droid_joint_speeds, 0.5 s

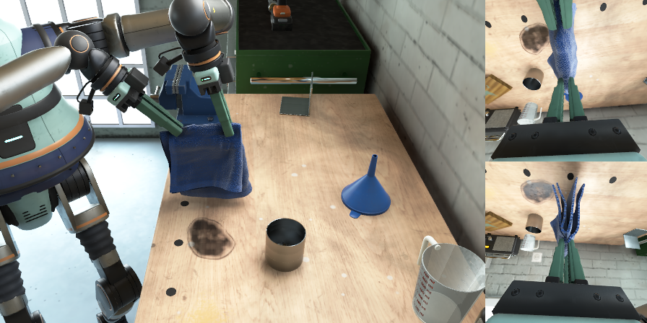R joints 96 -12 -80 91 -120 70 -124, 382 256 201, 43 57 -70, -79 61 2, 6. L joints 108 59 -86 104 88 -108 94, 446 337 203, 17 21 -96, -78 62 0, 8. Torso joints 336. Camera 1048 -87 652, -64 49 -58, 60 80 0

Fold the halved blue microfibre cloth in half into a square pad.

[-0.13, 0.23, -0.11, 0.05, -0.04, -0.18, -0.16, 0.94, -0.16, -0.26, -0.06, -0.20, -0.14, 0.15, 0.08, 0.94, 0.000]
